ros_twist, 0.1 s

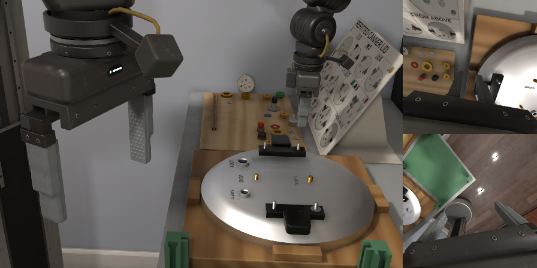R 502 -329 336, 0 0 -100, 0 -100 0, 110. L 469 376 125, 0 0 -100, 38 -93 0, 30. Base. Camera 777 -625 567, -45 78 -43, 86 50 2

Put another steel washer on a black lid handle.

right_twist: {linear: {x: 0.000, y: 0.000, z: 0.000}, angular: {x: 0.00, y: 0.00, z: 0.00}}
right_gripper: {position: 0.110}
left_twist: {linear: {x: -0.110, y: 0.237, z: -0.056}, angular: {x: -0.02, y: 0.01, z: 1.46}}
left_gripper: {position: 0.030}
cmd_vel: {linear: {x: 0.000, y: 0.000}, angular: {z: 0.00}}
